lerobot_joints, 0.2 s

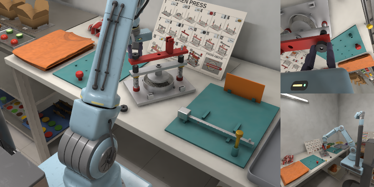R joints -6 29 30 101 -35 63 -36, 500 234 1036, 2 1 -100, -89 46 -1, 29. Torso joints 533. Base. Camera -248 -421 1580, 62 51 -59, 63 -78 -2
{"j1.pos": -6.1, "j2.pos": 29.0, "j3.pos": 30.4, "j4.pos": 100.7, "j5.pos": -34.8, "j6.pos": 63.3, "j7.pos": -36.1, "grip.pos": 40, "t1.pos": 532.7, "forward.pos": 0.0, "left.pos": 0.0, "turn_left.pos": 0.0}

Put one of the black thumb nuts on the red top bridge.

{"j1.pos": -11.2, "j2.pos": 28.8, "j3.pos": 23.6, "j4.pos": 99.2, "j5.pos": -31.0, "j6.pos": 63.4, "j7.pos": -12.6, "grip.pos": 0, "t1.pos": 532.7, "forward.pos": 0.0, "left.pos": -0.1, "turn_left.pos": 0.0}
